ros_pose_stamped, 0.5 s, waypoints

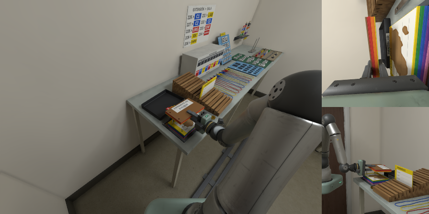R 499 -10 102, 79 61 -8, -6 -5 -100, 17. Base. Head 0 42. Camera 16 150 588, 74 0 -67, 0 -100 0
pose: {position: {x: 0.4992, y: -0.0099, z: 0.1025}, orientation: {x: -0.661, y: 0.320, z: -0.300, w: 0.609}}
gripper: {position: 0.0174}
base: {forward: 0.0000, left: 0.0000, turn_left: 0.000}
head: {pan: -0.001, tilt: 0.732}

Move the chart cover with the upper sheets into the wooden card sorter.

pose: {position: {x: 0.6047, y: 0.0399, z: 0.1296}, orientation: {x: -0.587, y: 0.418, z: -0.410, w: 0.559}}
gripper: {position: 0.0004}
base: {forward: 0.0002, left: -0.0002, turn_left: 0.000}
